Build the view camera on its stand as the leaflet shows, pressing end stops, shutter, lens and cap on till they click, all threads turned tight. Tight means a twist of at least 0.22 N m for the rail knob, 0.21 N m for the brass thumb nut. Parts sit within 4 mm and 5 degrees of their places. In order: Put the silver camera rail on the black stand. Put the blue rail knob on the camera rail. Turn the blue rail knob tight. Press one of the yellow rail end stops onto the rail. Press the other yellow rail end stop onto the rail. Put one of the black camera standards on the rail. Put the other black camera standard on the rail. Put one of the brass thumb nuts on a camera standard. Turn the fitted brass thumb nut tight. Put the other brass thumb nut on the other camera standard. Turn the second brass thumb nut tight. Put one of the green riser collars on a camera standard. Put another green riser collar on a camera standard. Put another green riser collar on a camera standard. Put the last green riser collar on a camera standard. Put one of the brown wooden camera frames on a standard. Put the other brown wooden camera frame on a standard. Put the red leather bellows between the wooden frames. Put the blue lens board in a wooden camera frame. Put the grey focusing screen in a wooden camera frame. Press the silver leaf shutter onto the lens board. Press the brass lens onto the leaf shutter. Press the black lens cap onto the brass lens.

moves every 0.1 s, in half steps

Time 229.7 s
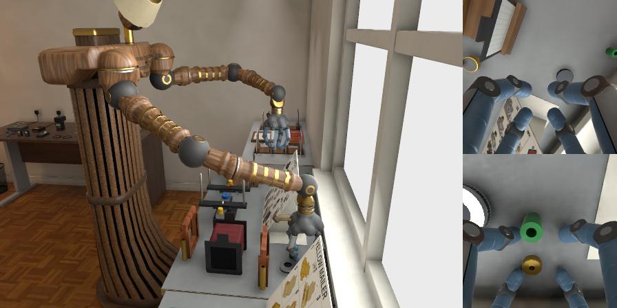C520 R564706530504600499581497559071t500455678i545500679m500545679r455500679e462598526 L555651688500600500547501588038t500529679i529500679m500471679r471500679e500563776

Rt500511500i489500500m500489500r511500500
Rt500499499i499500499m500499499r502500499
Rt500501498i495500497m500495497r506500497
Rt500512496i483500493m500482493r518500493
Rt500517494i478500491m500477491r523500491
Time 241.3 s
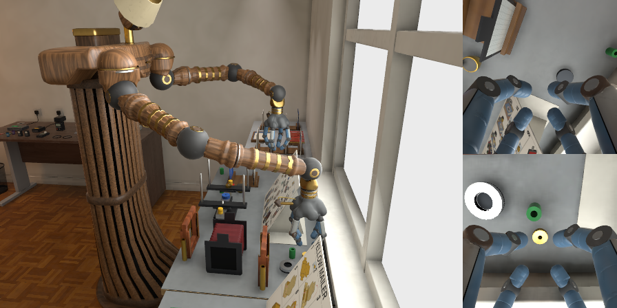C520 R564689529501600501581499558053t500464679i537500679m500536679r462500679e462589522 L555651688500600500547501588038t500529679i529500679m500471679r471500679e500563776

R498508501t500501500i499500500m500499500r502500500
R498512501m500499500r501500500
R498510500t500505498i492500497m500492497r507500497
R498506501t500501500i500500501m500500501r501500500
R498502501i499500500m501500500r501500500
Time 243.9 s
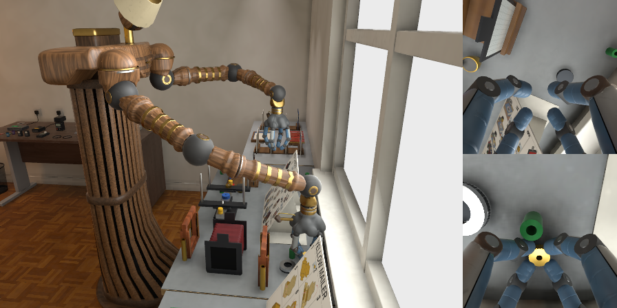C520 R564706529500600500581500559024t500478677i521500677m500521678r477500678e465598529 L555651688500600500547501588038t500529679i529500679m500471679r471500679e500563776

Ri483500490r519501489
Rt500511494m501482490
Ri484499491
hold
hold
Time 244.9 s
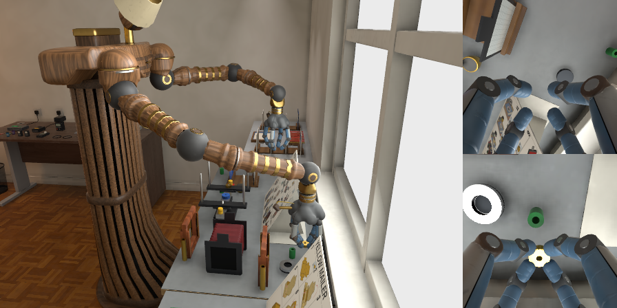C520 R562691529501600500579499562023t500479677i520500677m499521677r478499678e462591522 L555651688500600500547501588038t500529679i529500679m500471679r471500679e500563776

R451428491507476496500e450468444
R439434495507470496500e438476443
R435438502507466496500e439474447
R435446510505464495500e444476455
R438452517503464495500e447484464
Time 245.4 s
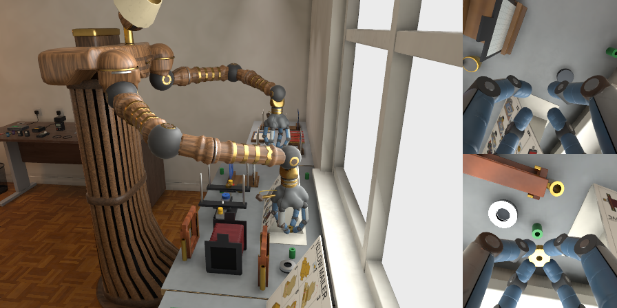C520 R546675529506600506556492582023t500479677i520500677m500521677r478500678e443582505 L555651688500600500547501588038t500529679i529500679m500471679r471500679e500563776

R440460526503464497500e454484472
R442466533503464497500e464486478
R443472537500464498500e466488481
R443476539500464498500e471488484
R442482543500464498500
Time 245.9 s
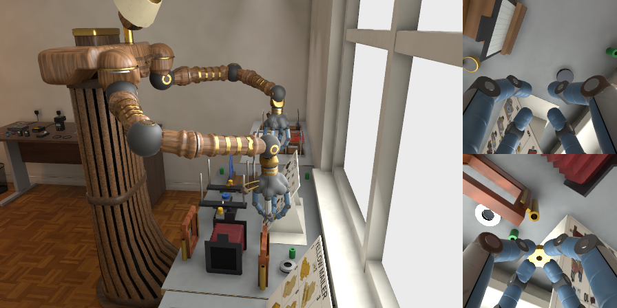C520 R530667538507599508525490596023t500479677i520500677m500521677r478500678e430577497 L555651688500600500547501588038t500529679i529500679m500471679r471500679e500563776

R443486545499464498500
R442492547498464500500
R444496550498464500500e487496495
R443500552499464498500e489492495
R441504553498464500500i485497492m502482490r519503489
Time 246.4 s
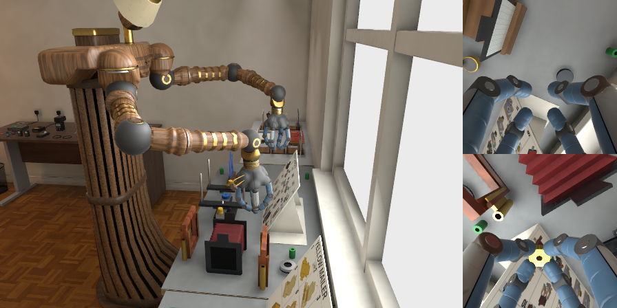C520 R515666551507599508491493599023t500479677i520500677m500521677r478500678e422574494 L555651688500600500547501588038t500529679i529500679m500471679r471500679e500563776

R440506555498464500500
R442506555496464499500
R442510555496466499500
R444510558496466499500e508498502
R445510560496464501500e517496504
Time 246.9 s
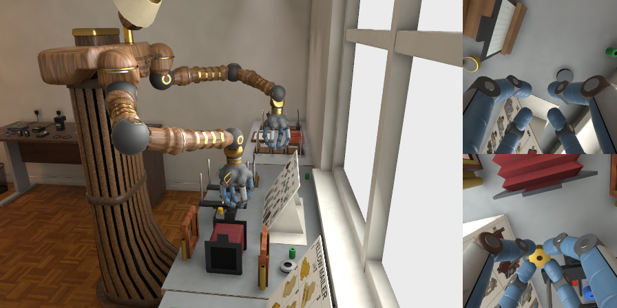C520 R499669567506600506458497591023t500478677i521499677m501521677r478501677e420574493 L555651688500600500547501588038t500529679i529500679m500471679r471500679e500563776

R449510563496464501500e527500509
R452512566496466501500i484499492m500482490r518501490e536502513
R458510568496466501500
R462508569495464503500
R468508570495466503500
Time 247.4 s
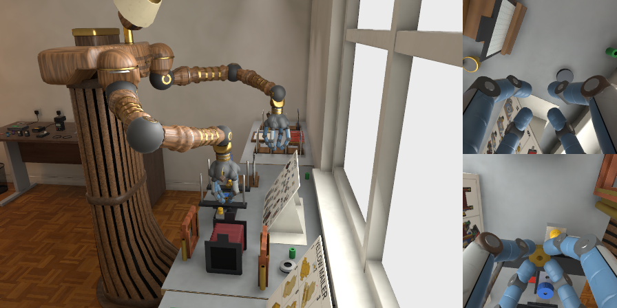C520 R488672585503600503430500572023t500478677i521499678m501521677r478501677e430574497 L555651688500600500547501588038t500529679i529500679m500471679r471500679e500563775

R476508570495468503500
R481508565495470505500
R486510546497480503500
R491514529500488502500
R495510513i484500491m499482490r518500490
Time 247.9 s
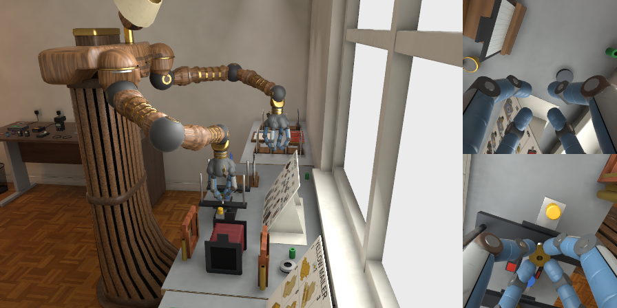C520 R484676597500600500417500556023t500478677i521499678m501521677r478500677e444576505 L555651688500600500547501588038t500529679i529500679m500471679r471500679e500563775

hold
R498500500500500500500
hold
hold
R498498500
R499500498
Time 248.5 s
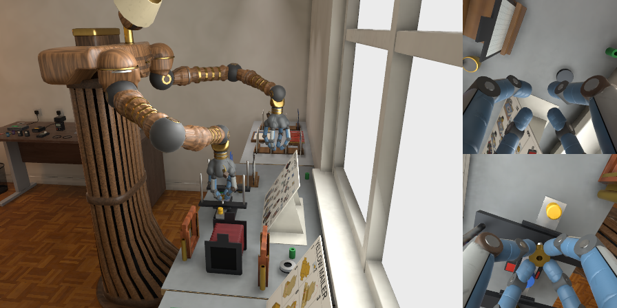C520 R484676597500600500417500556023t500479677i521500677m500521677r478500677e445577505 L555651688500600500547501588038t500529679i529500679m500471679r471500679e500563776

R499504498
R498508500
R498508501
R498508501
R498508501
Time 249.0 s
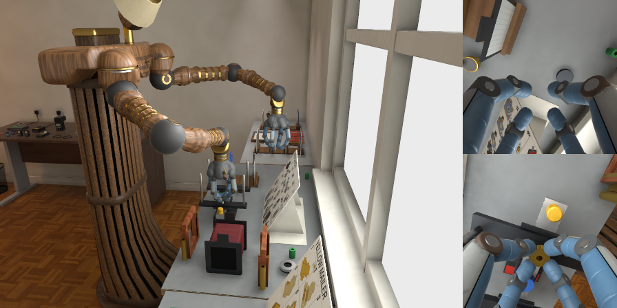C520 R484679597500600500417500556023t500479677i521500677m500521677r478500677e445578505 L555651688500600500547501588038t500529679i529500679m500471679r471500679e500563776

R498508500t500512493i484498491m501482490r518502490
R498508500
R498510500
R498510500
R498508501
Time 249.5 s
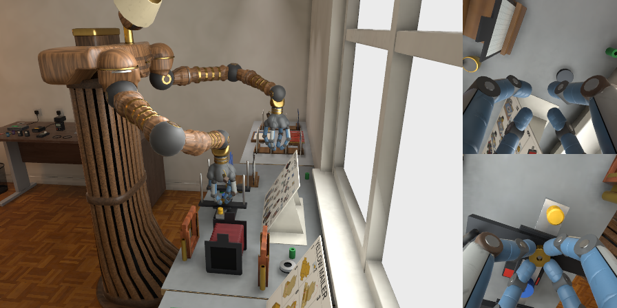C520 R484682597500600500417500556023t500479677i521500677m500521677r478500677e445580505 L555651688500600500547501588038t500529679i529500679m500471679r471500679e500563776

hold
hold
R498500500t500514492i481498489m500479487r521501487
R498498501500508500500t500517490i476498486m500474484r526501484
R498498501500544500500t500518489i476498485m500473483r527501483
R498496501500582500500e482542497
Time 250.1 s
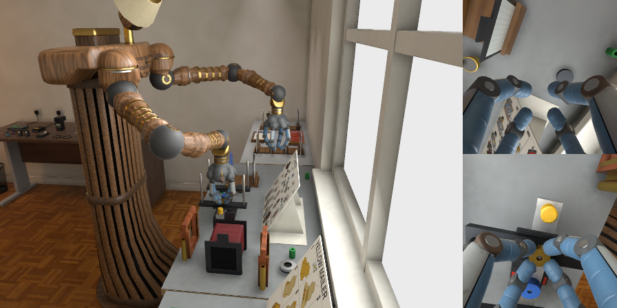C520 R484682597500600500432500574022t500479677i520499677m500521677r479500677e443583505 L555651688500600500547501588038t500529679i529500679m500471679r471500679e500563775

R498496500500598498500
R498496500500602498500
R498496500500602500500
R498496500500602500500
R498496500500602500500e473560510
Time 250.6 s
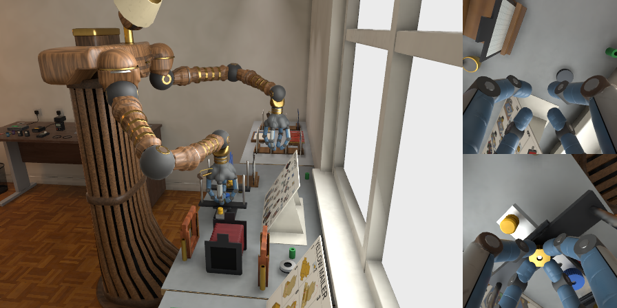C520 R484682597500600500523500597022t500479677i520500677m500521677r479500677e435600506 L555651688500600500547501588038t500529679i529500679m500471679r471500679e500563776

R498496500500600500500
R498496500500600500500
R498496500500602500500
R498496500500602498500
R498496500500602498500e472564528
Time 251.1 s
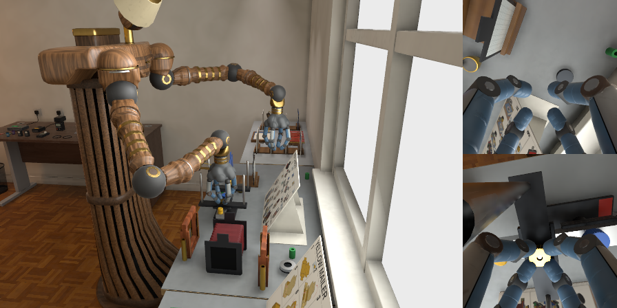C520 R484682597501600501593499536022t500479676i521500677m500521677r479500677e426618511 L555651688500600499547501588038t500529679i529500679m500471679r471500679e500563776

R498496500500602500500
R498496500500602500500
R498496500500600500500
R498496500500600500500e473566549
R496496499500602500500
